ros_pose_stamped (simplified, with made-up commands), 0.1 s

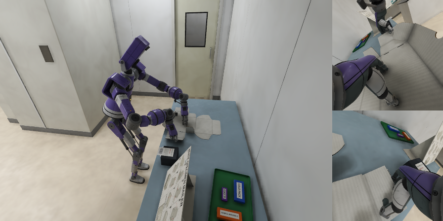R 473 -238 33, -10 14 -98, 56 -81 -17, 31, tips 16 15 107, 16 79 108, 6 43 74, -10 40 66. L 520 41 16, 1 -1 -100, -22 98 -1, 87, tips 15 3 125, 21 -98 126, 4 -99 125, -12 -100 122. Base. Camera 675 -1299 995, -19 82 -54, 98 20 -4
right_pose: {position: {x: 0.4734, y: -0.2381, z: 0.0325}, orientation: {x: -0.950, y: -0.299, z: 0.025, w: 0.084}}
right_gripper: {position: 0.0308}
right_thumb: {thumb_x: 0.0163, thumb_y: 0.0152, thumb_z: 0.1071}
right_index: {index_x: 0.0158, index_y: 0.0785, index_z: 0.1077}
right_middle: {middle_x: 0.0062, middle_y: 0.0435, middle_z: 0.0742}
right_ring: {ring_x: -0.0098, ring_y: 0.0405, ring_z: 0.0662}
left_pose: {position: {x: 0.5198, y: 0.0410, z: 0.0164}, orientation: {x: -0.111, y: 0.994, z: -0.004, w: 0.007}}
left_gripper: {position: 0.0865}
left_thumb: {thumb_x: 0.0154, thumb_y: 0.0031, thumb_z: 0.1249}
left_index: {index_x: 0.0210, index_y: -0.0978, index_z: 0.1260}
left_middle: {middle_x: 0.0036, middle_y: -0.0991, middle_z: 0.1248}
left_ring: {ring_x: -0.0124, ring_y: -0.0999, ring_z: 0.1216}
base: {forward: 0.0000, left: 0.0000, turn_left: 0.000}

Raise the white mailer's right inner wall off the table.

right_pose: {position: {x: 0.4744, y: -0.2214, z: 0.0585}, orientation: {x: -0.949, y: -0.303, z: 0.026, w: 0.084}}
right_gripper: {position: 0.0302}
right_thumb: {thumb_x: 0.0159, thumb_y: 0.0152, thumb_z: 0.1068}
right_index: {index_x: 0.0156, index_y: 0.0778, index_z: 0.1075}
right_middle: {middle_x: 0.0065, middle_y: 0.0435, middle_z: 0.0744}
right_ring: {ring_x: -0.0098, ring_y: 0.0400, ring_z: 0.0662}
left_pose: {position: {x: 0.5165, y: 0.0445, z: 0.0024}, orientation: {x: -0.109, y: 0.994, z: 0.001, w: 0.000}}
left_gripper: {position: 0.0882}
left_thumb: {thumb_x: 0.0155, thumb_y: 0.0040, thumb_z: 0.1249}
left_index: {index_x: 0.0210, index_y: -0.0982, index_z: 0.1260}
left_middle: {middle_x: 0.0036, middle_y: -0.1004, middle_z: 0.1259}
left_ring: {ring_x: -0.0124, ring_y: -0.1003, ring_z: 0.1216}
